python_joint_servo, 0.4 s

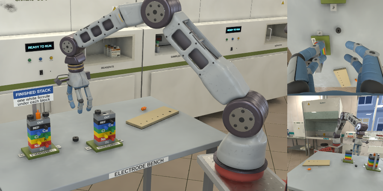R joints 40 41 79 -5 64 33, 765 -425 154, -9 -3 -100, 33 -94 0, 48, tips 19 -32 146, 18 32 146, -18 31 147, -18 -31 147. Torso joints 398. Base. Camera 900 1036 699, -24 -91 -32, -97 25 3
arm.servo_j([0.695, 0.707, 1.379, -0.090, 1.110, 0.577])
arm.gripper.move(0.048)
arm.move_thumb(0.019, -0.032, 0.146)
arm.move_index(0.018, 0.032, 0.146)
arm.move_middle(-0.018, 0.031, 0.147)
arm.move_ring(-0.018, -0.031, 0.147)
torso.move(0.398)
base.move(0.000, 0.000, 0.000)

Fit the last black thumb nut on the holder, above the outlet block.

arm.servo_j([0.683, 0.755, 1.433, -0.168, 0.911, -0.258])
arm.move_middle(-0.018, 0.031, 0.146)
arm.move_ring(-0.018, -0.031, 0.146)
